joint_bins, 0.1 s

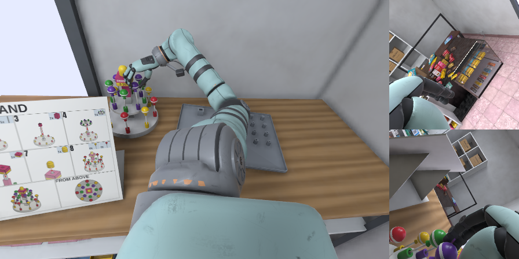R joints -24 58 61 84 139 -98 -40, 268 -644 200, 40 0 -92, 79 51 34, 20, tips 13 21 104, 20 54 105, 5 54 105. L joints 106 93 -55 112 135 -113 84, 416 292 456, 1 0 -100, -100 0 -1, 81, tips 13 10 103, 18 -89 104, 3 -90 105. Torso joints 281. Base. Head -85 44. Camera 44 -83 563, 1 -72 -69, -99 -9 9

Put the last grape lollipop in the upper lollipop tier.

129 127 127 127 128 127 126 16 128 128 128 128 128 128 128 128 128 128 128 128 128 128 128 128 255 128 128 128 128 128 128 128 128 128 128 128 128 128 128 128
